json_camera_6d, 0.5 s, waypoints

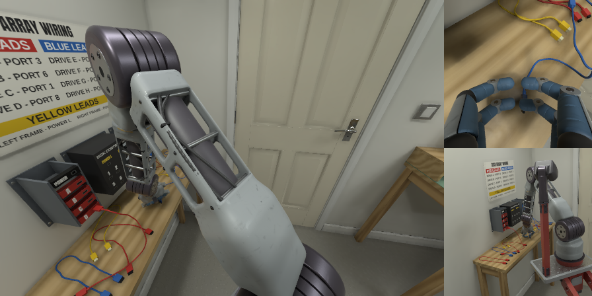R -309 226 739, -20 45 87, 81 -42 40, 10, tips 18 -13 131, 18 13 130, -18 9 127, -18 -13 130. Base. Camera 1414, 0 -86 -51
{"arm": {"position": [-0.309, 0.226, 0.739], "rotation": [-0.547, -0.789, 0.280, 0.813, -0.422, 0.400], "gripper": 0.010, "thumb": [0.018, -0.013, 0.131], "index": [0.018, 0.013, 0.130], "middle": [-0.018, 0.009, 0.127], "ring": [-0.018, -0.013, 0.130]}, "base": [0.000, 0.000, 0.000]}

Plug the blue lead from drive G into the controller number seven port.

{"arm": {"position": [-0.305, 0.224, 0.740], "rotation": [-0.513, -0.806, 0.296, 0.827, -0.371, 0.422], "gripper": 0.010, "thumb": [0.018, -0.013, 0.131], "index": [0.018, 0.013, 0.130], "middle": [-0.018, 0.031, 0.141], "ring": [-0.018, -0.013, 0.130]}, "base": [0.000, 0.000, 0.000]}
